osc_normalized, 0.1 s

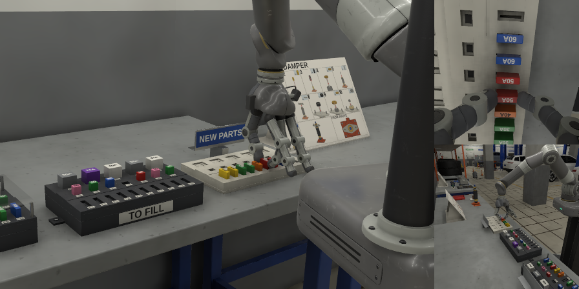R 625 -12 913, -1 0 -100, -95 -31 1, 21, tips 0 -22 175, 30 108 170, 0 22 178, -30 114 166. Camera -499 547 1317, 89 -35 -29, -35 -94 4

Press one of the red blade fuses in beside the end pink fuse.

[-0.002, 0.003, 0.054, 0.000, 0.000, 0.000, 0.91, 0.000, 0.000, 0.000, 0.000, -0.007, 0.008, 0.000, 0.000, 0.000, 0.000, -0.015, 0.008]
